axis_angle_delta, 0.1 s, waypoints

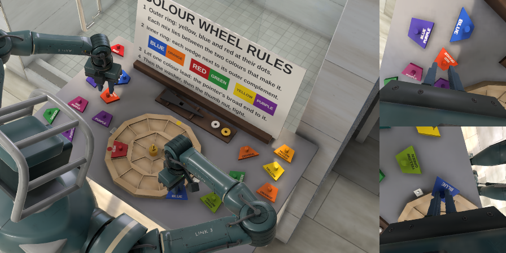R 356 -162 57, -4 -3 -100, -98 21 4, 12. L 524 251 51, 0 1 -100, 33 -94 -1, 27. Base. Camera -205 -528 1401, 47 29 -83, 56 -83 4

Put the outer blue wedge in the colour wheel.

right position: 1.5 3.9 0.1; rotation: -0.05 0.06 1.00 22.0; gripper: 0.8
left position: 0.0 0.0 -0.1
base: 0.0 0.0 0.0
